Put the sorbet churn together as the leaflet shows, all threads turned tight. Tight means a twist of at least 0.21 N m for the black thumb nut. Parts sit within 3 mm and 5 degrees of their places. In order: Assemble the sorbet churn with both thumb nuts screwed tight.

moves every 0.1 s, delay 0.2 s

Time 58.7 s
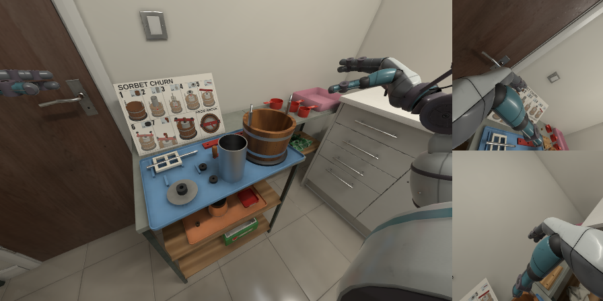C539 R588528377422519559553470579119t521486652i530630654m506630655e638622263 L399521335582508556557491418119t521513652i530370654m506370654e384613221 E465539

hold
B500499500
B499495499
B497491498
B495486497
B493482496
B492478495
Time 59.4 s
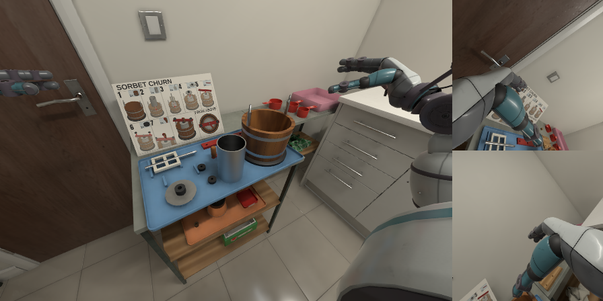C539 R588528377422519559553470579119t521486652i530630654m506630655e638622263 L399522335582508556557491418119t521513652i530370654m506370654e384613221 E465539

B492474494
B491471493
B489469493
B488467493
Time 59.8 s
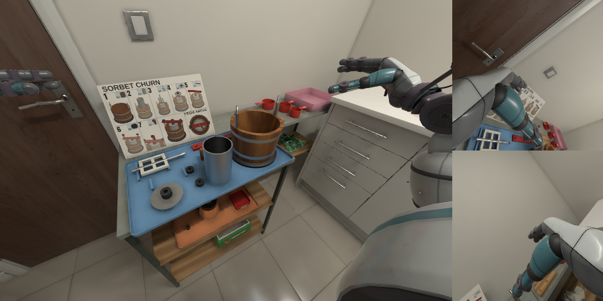C539 R588527377422519560553470579119t521486652i530630654m506630655e638622263 L399521335582508556557491418119t521513652i530370654m506370654e384613222 E465539

B488465492
B488463492
B488463492
B487463491
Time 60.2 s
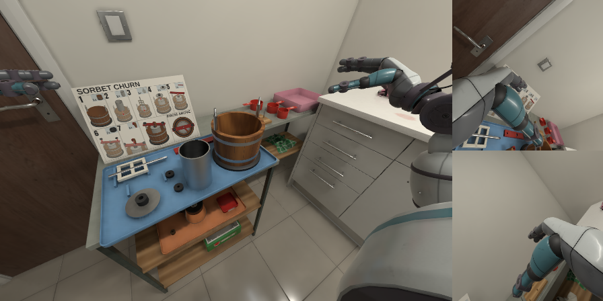C539 R588528377422519559553470579119t521486652i530630654m506630655e638622263 L399521335582508556557491418119t521513652i530370654m506370654e384613222 E465539

B487463491
B488464492
B489466493
B489468493
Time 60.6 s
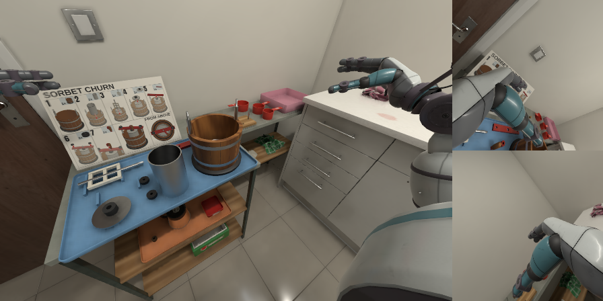C539 R588528377422519559553470579119t521486652i530630654m506630655e638622263 L399521335582508556557491418119t521513652i530370654m506370654e384613221 E465539

B490471493
B491474494
B493478495
B494482496
